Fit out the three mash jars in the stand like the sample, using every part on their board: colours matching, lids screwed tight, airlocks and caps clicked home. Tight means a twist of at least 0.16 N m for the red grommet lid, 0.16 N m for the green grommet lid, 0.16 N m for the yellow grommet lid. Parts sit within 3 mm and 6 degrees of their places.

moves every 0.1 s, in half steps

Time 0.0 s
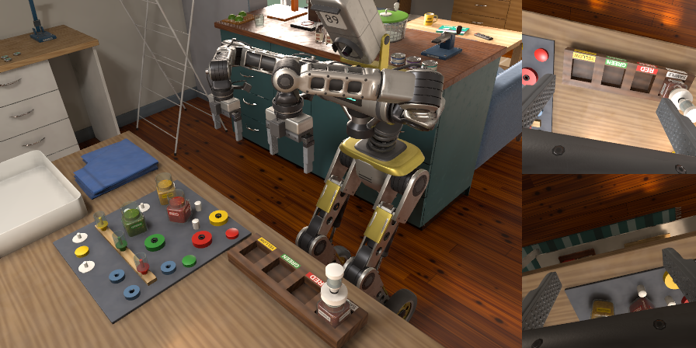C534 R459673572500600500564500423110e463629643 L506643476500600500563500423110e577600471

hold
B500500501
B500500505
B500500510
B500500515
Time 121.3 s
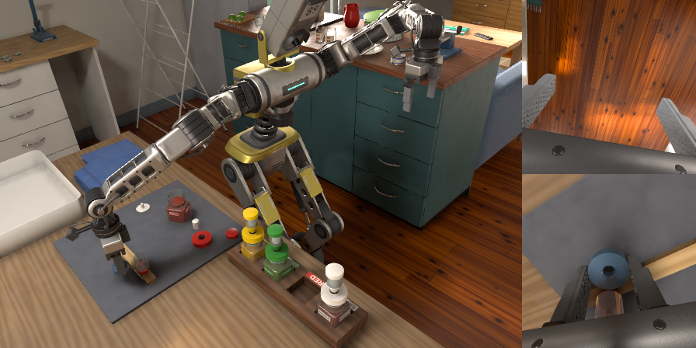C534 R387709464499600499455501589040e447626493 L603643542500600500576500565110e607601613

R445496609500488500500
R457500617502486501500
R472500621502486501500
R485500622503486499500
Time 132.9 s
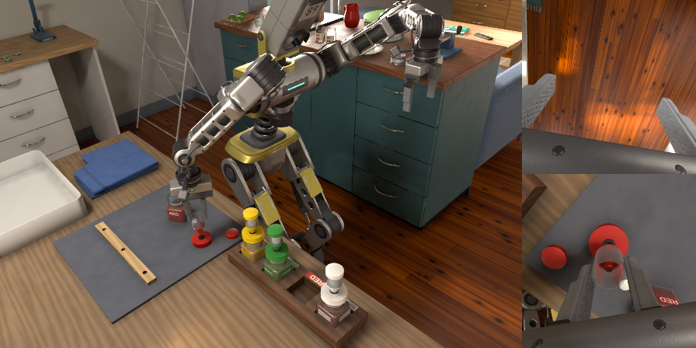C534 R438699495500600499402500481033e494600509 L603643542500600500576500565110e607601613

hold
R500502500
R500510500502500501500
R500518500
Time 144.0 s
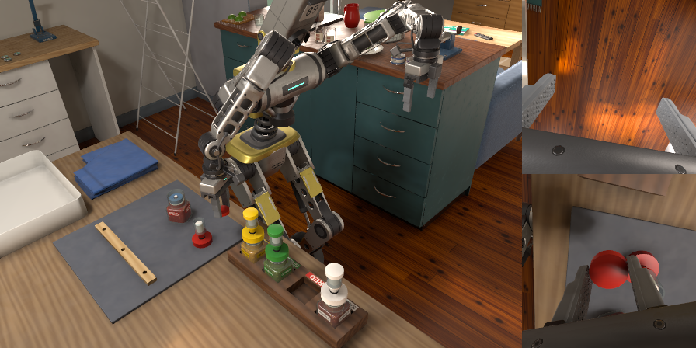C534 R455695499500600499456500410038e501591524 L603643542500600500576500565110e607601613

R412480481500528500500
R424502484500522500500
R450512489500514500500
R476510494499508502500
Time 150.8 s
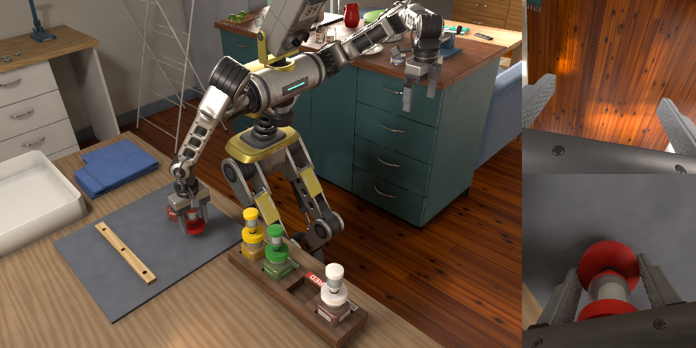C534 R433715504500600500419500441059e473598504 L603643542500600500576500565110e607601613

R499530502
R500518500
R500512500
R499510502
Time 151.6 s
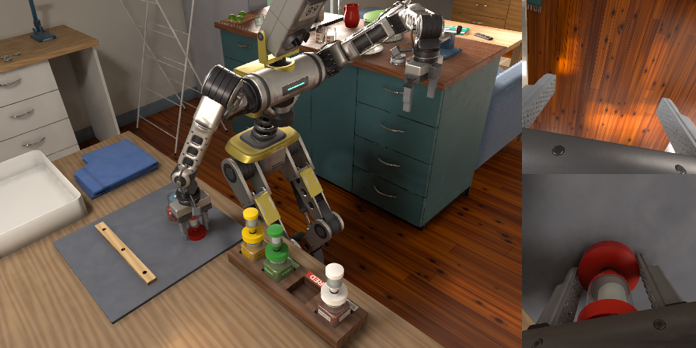C534 R433720504500600501419500442059e468602501 L603643542500600500576500565110e607601613

R500500500
hold
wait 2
R500498500
R500494500
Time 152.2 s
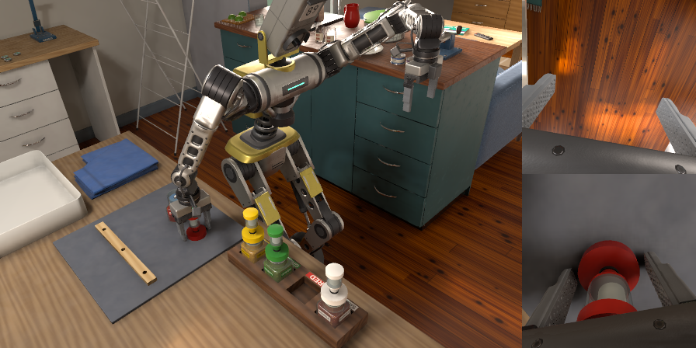C534 R433720504500600501419500442074e468602501 L603643542500600500576500565110e607601613

R500494500
hold
hold
R501498498
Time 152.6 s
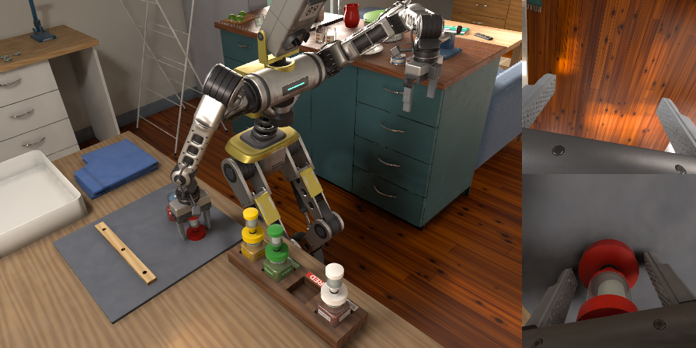C534 R433720504500600501419500442074e468602501 L603643542500600500576500565110e607601613

R501498498500500500477
R500500500
hold
hold
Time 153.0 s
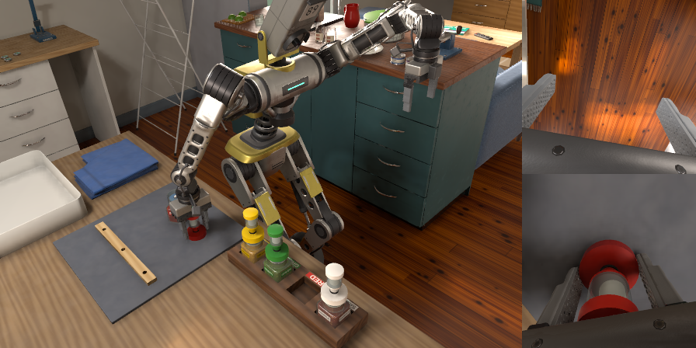C534 R433719504500600501419500442059e469602501 L603643542500600500576500565110e607601613

hold
R500500500502500495500
R500498500505500489490
R498498499508500488500
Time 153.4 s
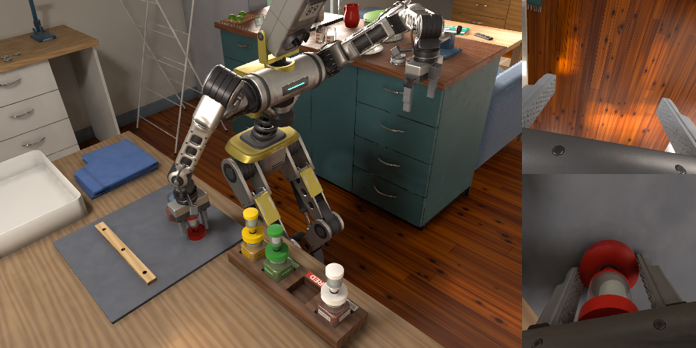C534 R433719504504600502419505442059e468602501 L603643542500600500576500565110e607601613

R498498499509500491500
R500500500504500495500
R500500500501500498515
hold
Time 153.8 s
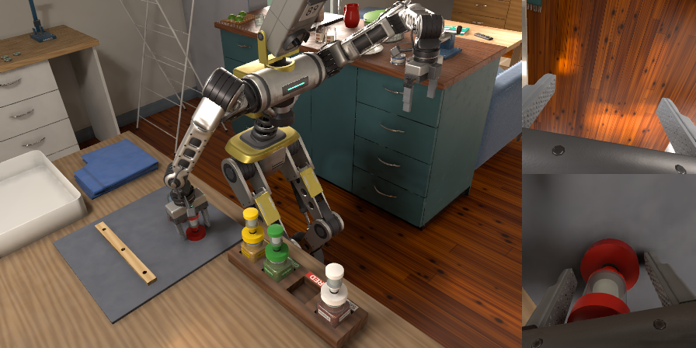C534 R433719504508599506419510442074e468604500 L603643542500600500576500565110e607601613

hold
hold
hold
hold
hold
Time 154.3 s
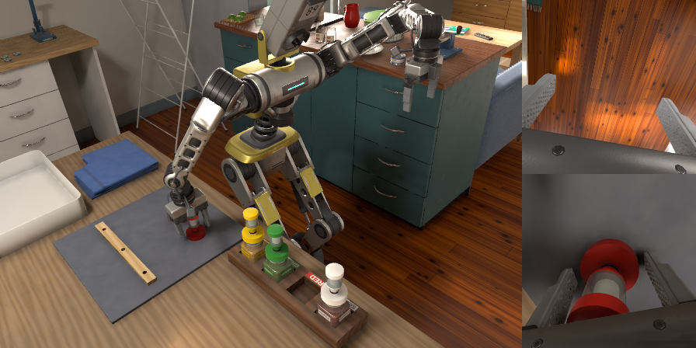C534 R433719504509599506419510442074e468604500 L603643542500600500576500565110e607601613

R500502500496500505500
R502504501493500510500
R502504501493500510500
R500502500493500510500
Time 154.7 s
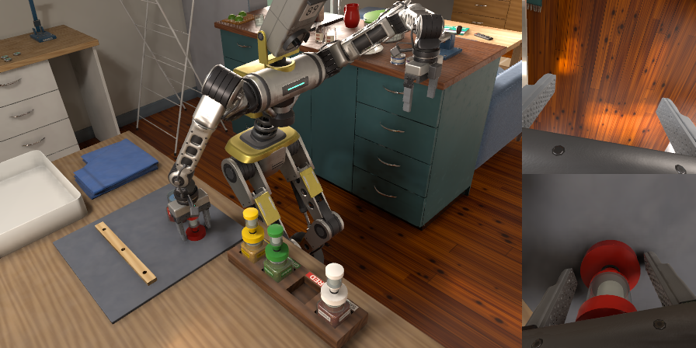C534 R433719504503600502419504442074e468602501 L603643542500600500576500565110e607601613

hold
hold
hold
R498504499
R498506499
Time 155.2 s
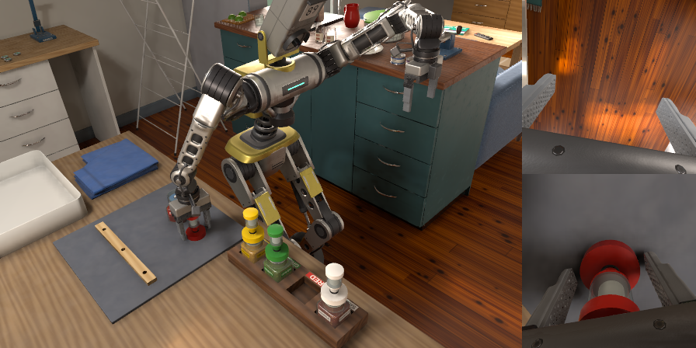C534 R433719504500600500419501442074e468601501 L603643542500600500576500565110e607601613

hold
R498502499499500502477
hold
hold
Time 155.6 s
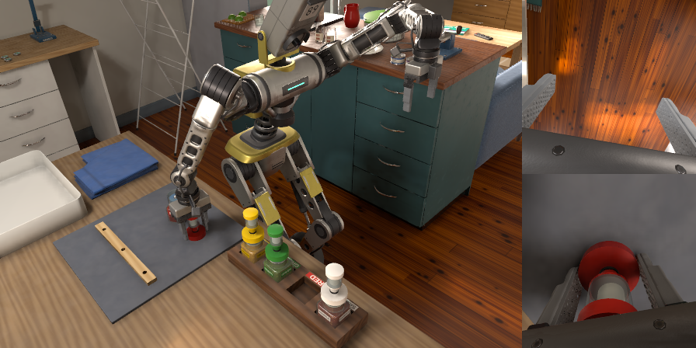C534 R433720504500600500419500442059e467602501 L603643542500600500576500565110e607601613

hold
R500498500
R500478500
R499450502500498500500
R498414504498494499500
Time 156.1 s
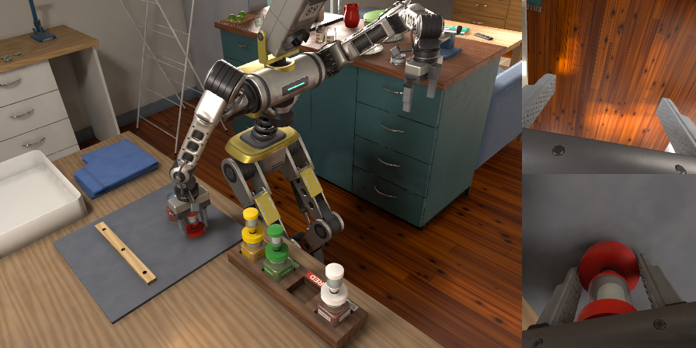C534 R432717503500600500419500442059e471599503 L603643542500600500576500565110e607601613

R496388509500490500500
R484386526501486498500
R469404545503482499500
R449442569503482499500
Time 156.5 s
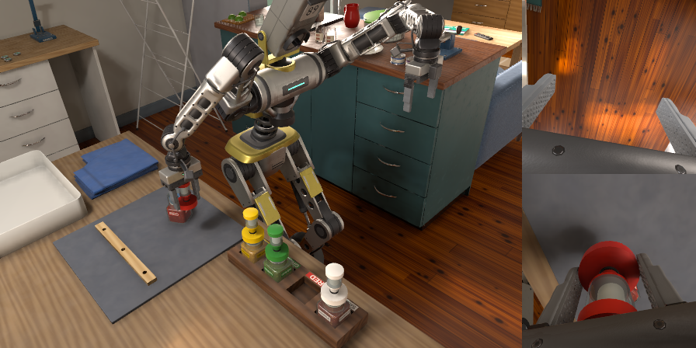C534 R429692509500600499425500433059e481588516 L603643542500600500576500565110e607601613

R439478582500484500500
R446502572500486500500
R465512550502490501500
R482510525
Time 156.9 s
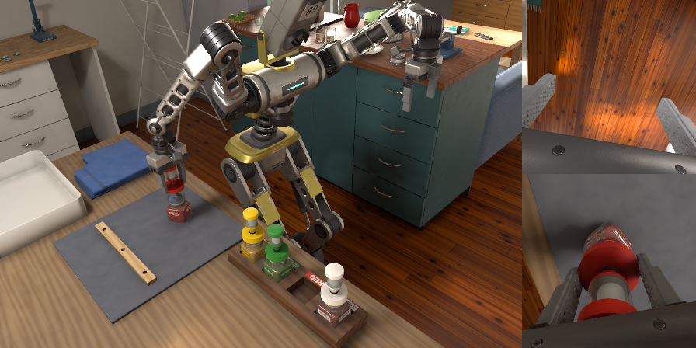C534 R418690524501600499433500426059e467582519 L603643542500600500576500565110e607601613

R494504508
hold
hold
R500512500500470500500
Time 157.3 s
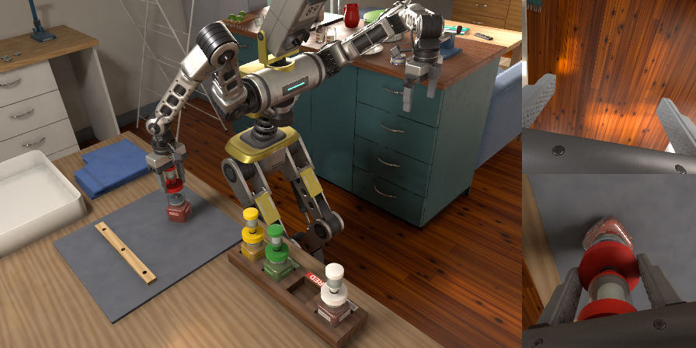C534 R417691525500600500435500424059e466582519 L603643542500600500576500565110e607601613

R500522500502446501500
R500524500500456500500
R500520500500478500500
R502518501500492500500
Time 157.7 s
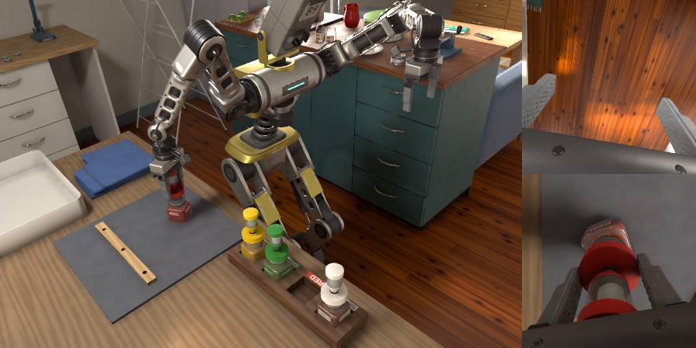C534 R417695525500600500458500409059e458581522 L603643542500600500576500565110e607601613

R500518500
R500516500
R500510500500504500500
R500506500500526500500
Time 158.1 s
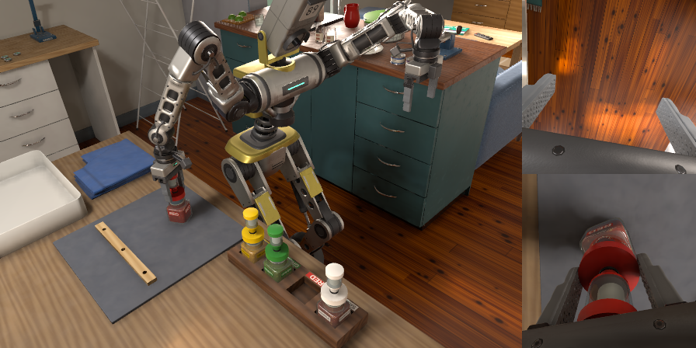C534 R418698525500600500456500410059e455581522 L603643542500600500576500565110e607601613

R500506500500552500500
R500506500500578500500
R500506500500600500500e529530460
R500506500500608500500
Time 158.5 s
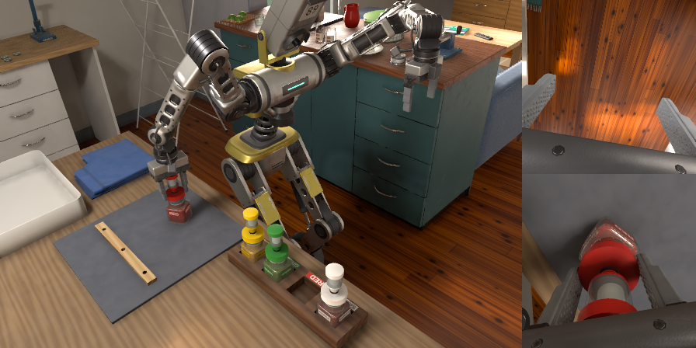C534 R418698525500600500417500445059e460585516 L603643542500600500576500565110e607601613

R500506500500610500500
R500506500500610500500
R500506500500610500500
R500506500500610500500
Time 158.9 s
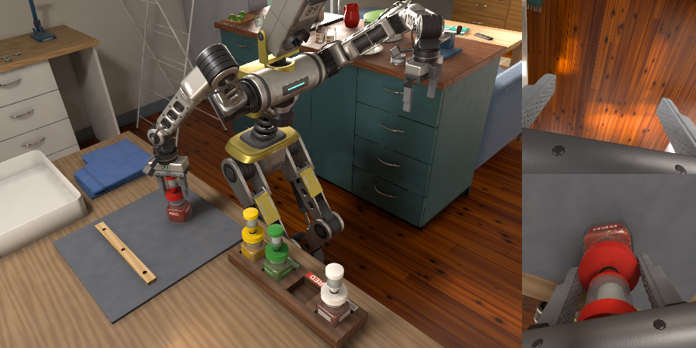C534 R417698525500600500405500533059e466592509 L603643542500600500576500565110e607601613

R500506500500612500500
R500508500500612500500
R500508500500610500500
R500508500500610500500
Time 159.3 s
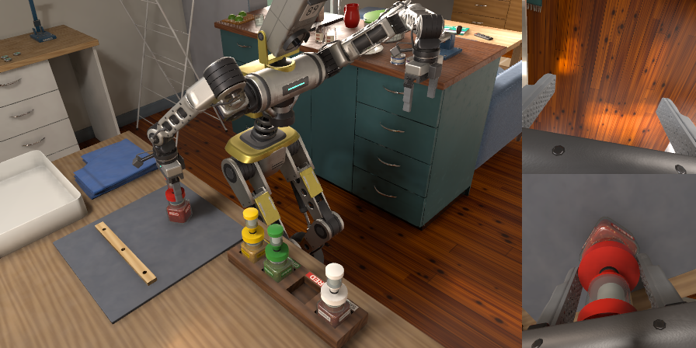C534 R417698525500600500460500592059e470598504 L603643542500600500576500565110e607601613

R500508500500610500500
R500508500500610500500
R500508500500610500500
R500508500500610500500
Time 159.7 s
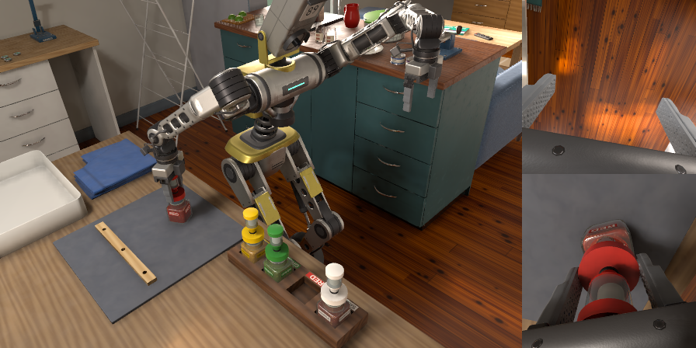C534 R417698525500600500530500595059e472604500 L603643542500600500576500565110e607601613

R500508500500610500500e504516491
R500508500500610500500
R500508500500610500500
R500508500500610500500
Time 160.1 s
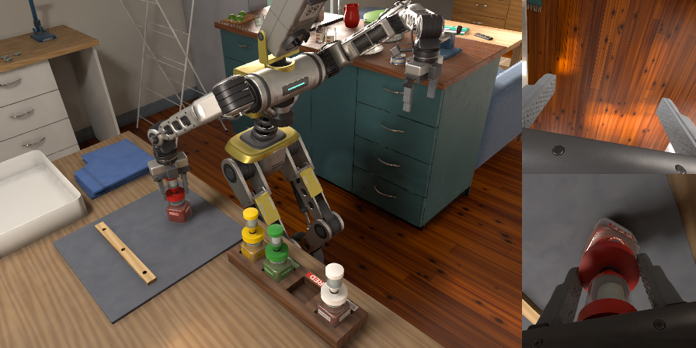C534 R417699525500600500594500534059e474607498 L603643542500600500576500565110e607601613

R500508500500610500500
R500508500500612500500
R500508500500612500500
R500508500500610500500
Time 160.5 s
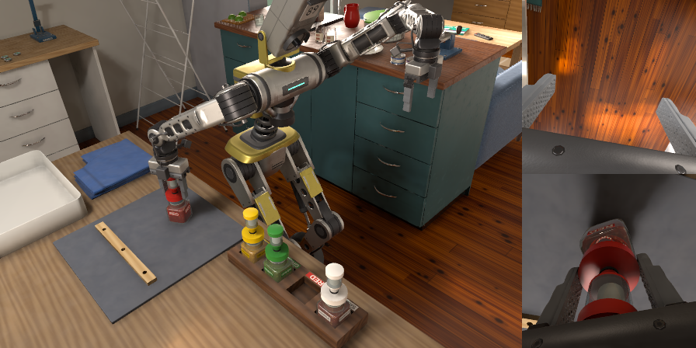C534 R417699525500600500589500454059e475612497 L603643542500600500576500565110e607601613

R500508500500610500500e502512495
R500508500500610500500e502510495
R500508500500606500500
R500508500500590500500
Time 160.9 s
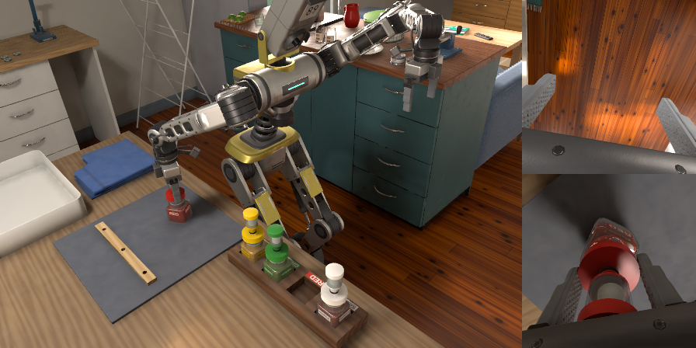C534 R417699525500600500537500407059e476614496 L603643542500600500576500565110e607601613

R500508500500568500500
R500508500500538500500
hold
hold
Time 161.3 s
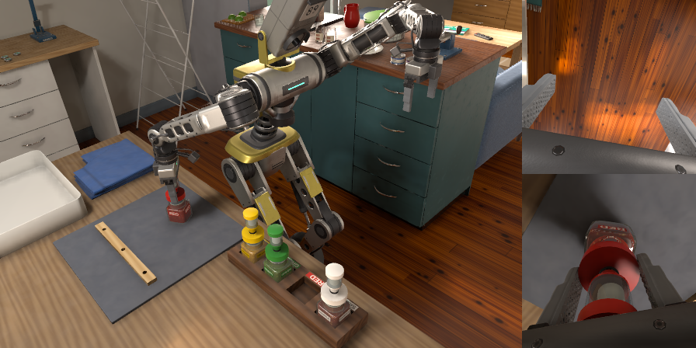C534 R417699525500600500507500400059e477615495 L603643542500600500576500565110e607601613

R501486498
R502464495
R511436481500494500500
R521422461500482500500
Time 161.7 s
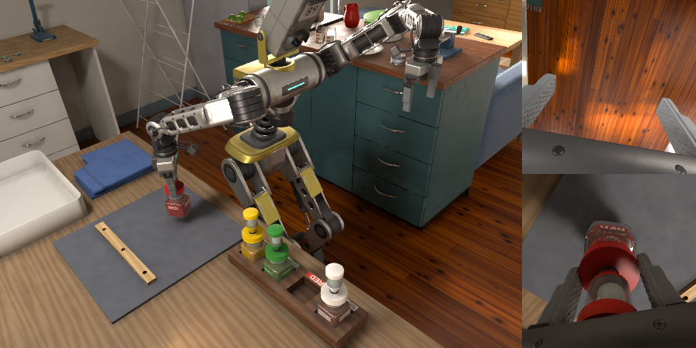C534 R418692523500600500508500400059e482613497 L603643542500600500576500565110e607601613

R533428436499466502500
R541448418500450500500e574484540
R546466407500432500500e562486538
R548480406498418499500e551490533
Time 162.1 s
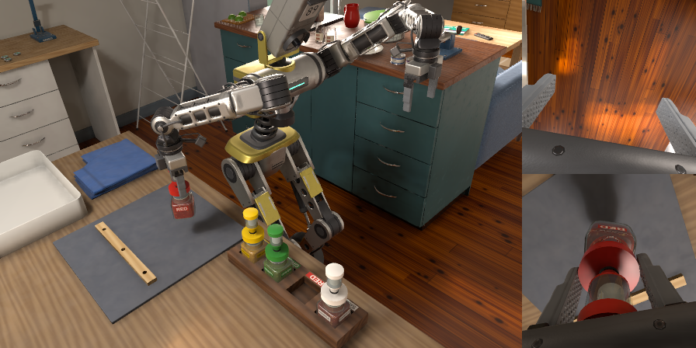C534 R428679504500600500551500414059e498610505 L603643542500600500576500565110e607601613

R546490411498410499500e534488528
R541496418500404500500e519486522
R539496423500402500500e511486516
R537496427498402499500e505486513
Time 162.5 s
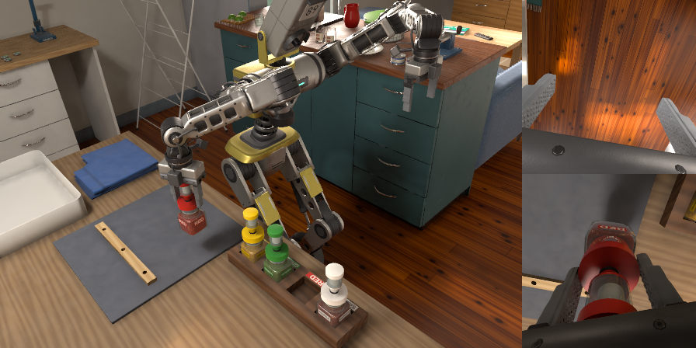C534 R436679488500600501592500462059e503608510 L603643542500600500576500565110e607600613

R536498428498402499500e499486508
R536498428500402500500e494488504
R536498428500402500500e491490500
R538498429500402500500e486492496
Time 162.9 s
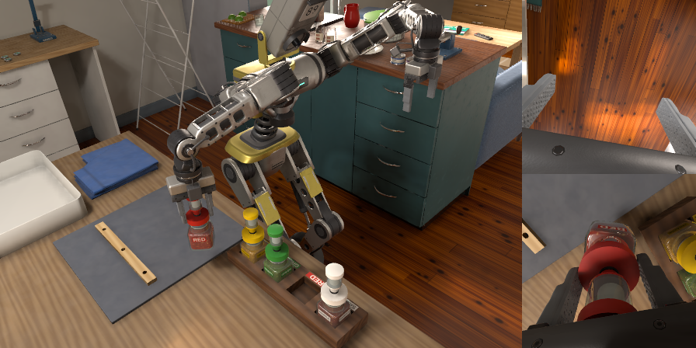C534 R445679470500600501590500544059e502606511 L603643542500600500576500565110e607601613

R540496430498402499500e486492496
R541496433498402499500e484494493
R541496433500402500500e483498490
R543498434498402499500e480500487
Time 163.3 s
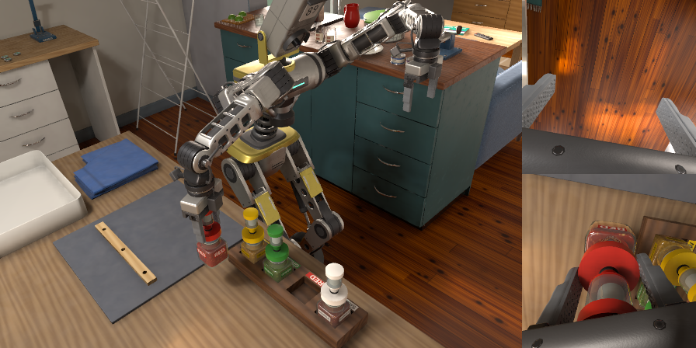C534 R454679455500600501535499594059e499605509 L603643542500600500576500565110e607601613

R546498435498402499500e480502487
R550496437498402499500e480506485
R553496440500400500500e480510485
R556498444500400500500e481512483
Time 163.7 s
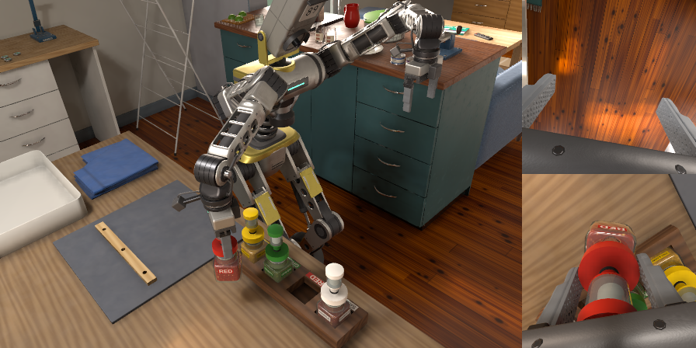C534 R464679442500600501470499595059e494607505 L603643542500600500576500565110e607601613

R560498448498402499500e484516482
R564496454498402499500e488518484
R570496465498402499500e494514489
R576496477498402499500
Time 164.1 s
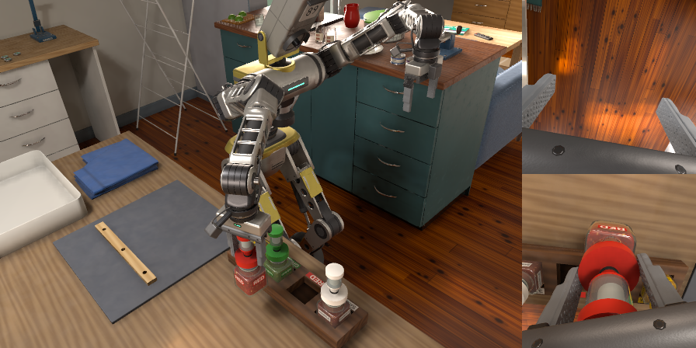C534 R478679432500600500413500549059e492610502 L603643542500600500576500565110e606601613

R577498495500402500500e523512503
R577498508500402500500e541514512
R578502517500402500500e544508519
R576506521500400500500e543508521
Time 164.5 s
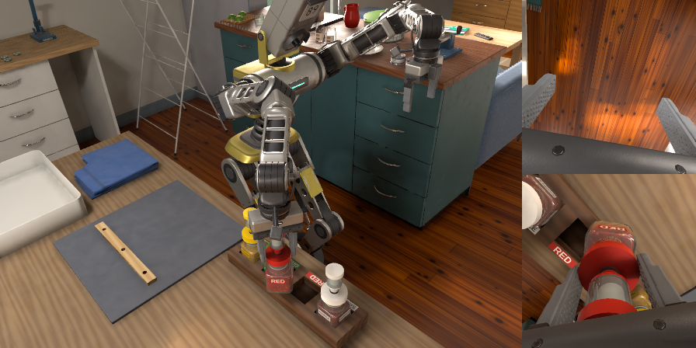C534 R497680434500600500406500467059e499613504 L603643542500600500576500565110e607601613

R572518521501400498500e542516519
R566528518501404498500e539524515
R544536513500420500500e526520510
R524536506500438500500e514518504
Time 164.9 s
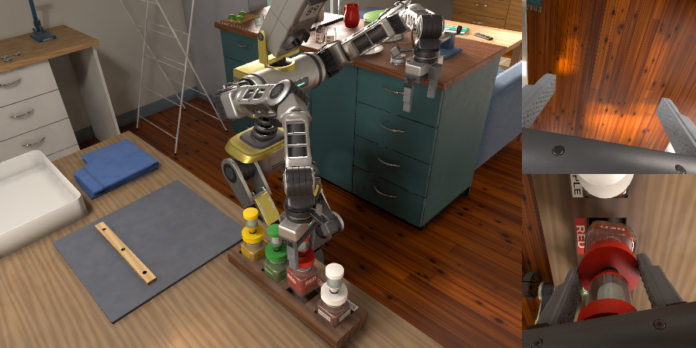C534 R509686437500600500441500419059e507617508 L603643542500600500576500565110e607601613

R507522503500466500500
R502504501500488500500
hold
hold
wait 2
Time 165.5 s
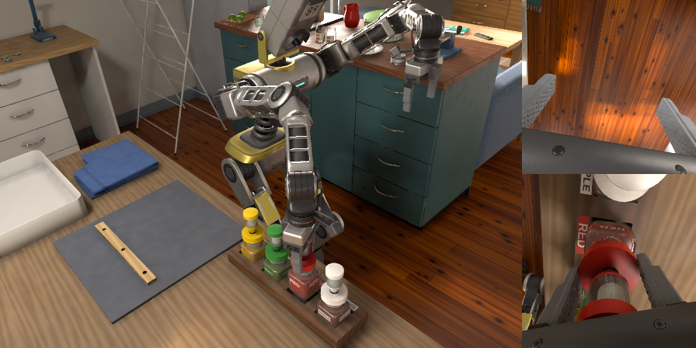C534 R510689437500600500455500411059e508619508 L603643542500600500576500565110e607601613

hold
R499496502
hold
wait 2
R502502501500502500500
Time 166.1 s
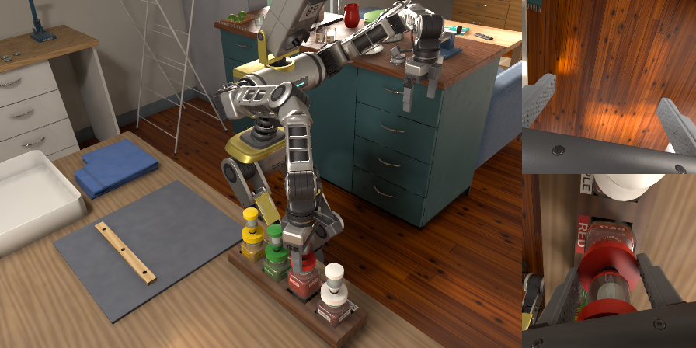C534 R510689437500600500454500411059e508619508 L603643542500600500576500565110e607601613

R502508501500504500500
R500510500
R500508500
R500508500
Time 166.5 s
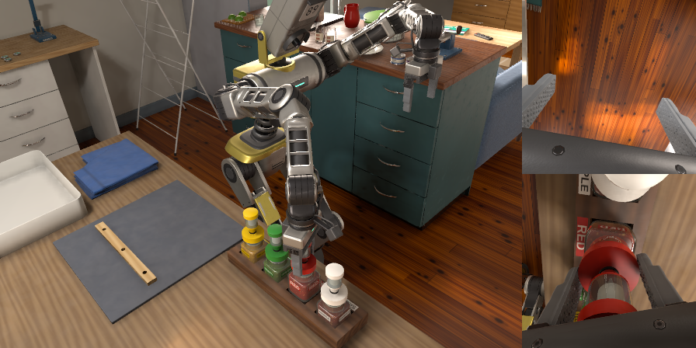C534 R510691437500600500453500412059e508620507 L603643542500600500576500565110e607601613

R500508500
hold
hold
hold
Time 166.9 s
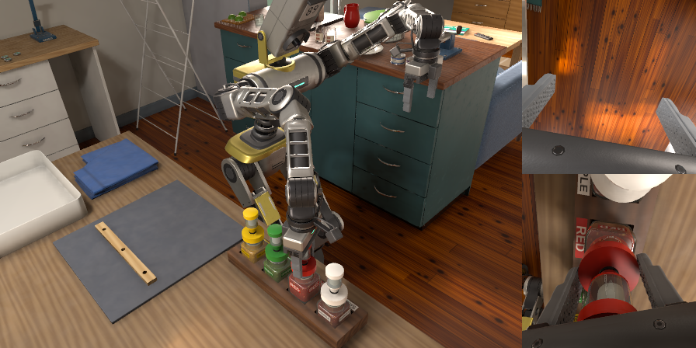C534 R510693437500600500453500412059e508621507 L603643542500600500576500565110e607601613

R500506500498500499505
R500518500
R501520503
R502514501
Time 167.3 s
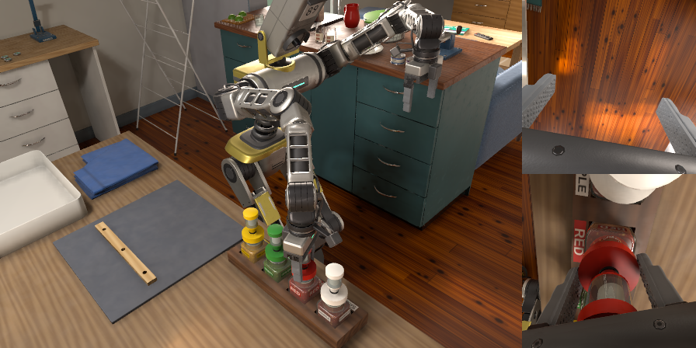C534 R510696437500600500453500412059e509622507 L603643542500600500576500565110e607601613

R500508500
R500502500500504500500
R499502502500526500500
R500502500500550500500
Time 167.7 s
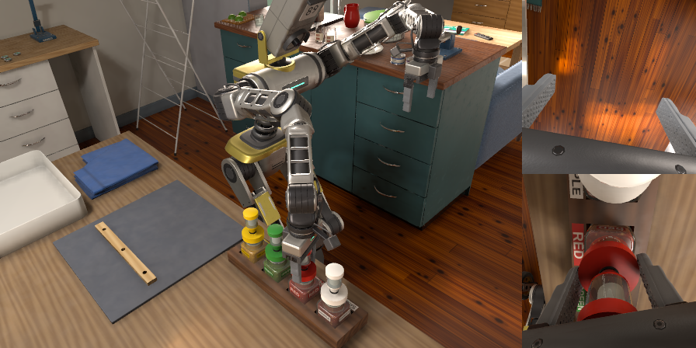C534 R510697437500600500441500419059e509623507 L603643542500600500576500565110e607601613

R500502500500574500500
R500502500500590500500
R502502501500598500500
R502502501500600500500
